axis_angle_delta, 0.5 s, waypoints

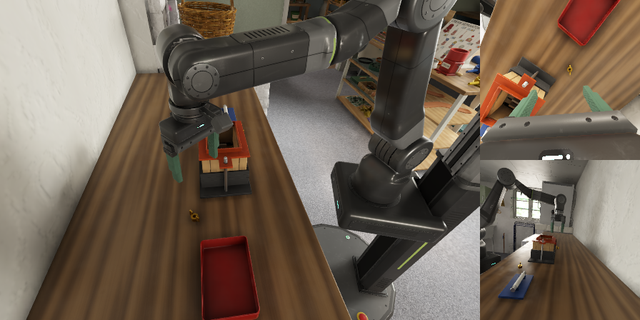R 581 256 152, 1 0 -100, 51 86 0, 91. Base. Camera 435 614 502, 11 -74 -67, -98 -17 3

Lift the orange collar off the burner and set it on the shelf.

position: -1.8 -12.8 4.6; rotation: 0.01 0.02 -1.00 34.7; gripper: 10.5
base: 0.0 0.0 0.0
